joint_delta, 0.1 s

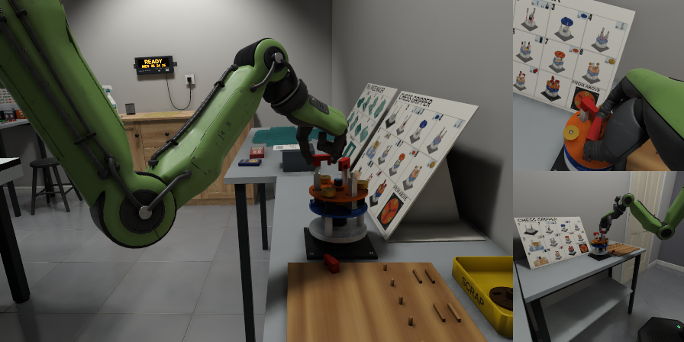R joints 13 10 119 -91 49, 542 -209 181, 25 30 -92, 77 -64 0, 17, tips 15 24 124, 16 68 125, 7 44 63, -10 42 56. Torso joints 765. Base. Camera 53 -676 352, 56 78 -27, 80 -59 -5

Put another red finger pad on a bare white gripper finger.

R496503501504508485t501514497i501486497m500500500r500500500 B500500500
